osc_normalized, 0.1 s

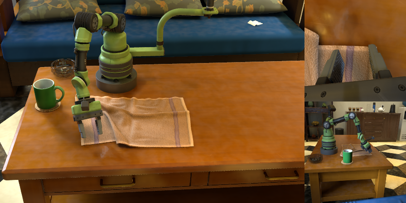R 397 -85 36, 53 18 -83, 31 -95 0, 47. Camera 1489 35 866, -84 7 -54, 7 100 1

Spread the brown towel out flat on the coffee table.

[0.011, -0.035, -0.014, 0.005, -0.005, -0.008, 0.00]
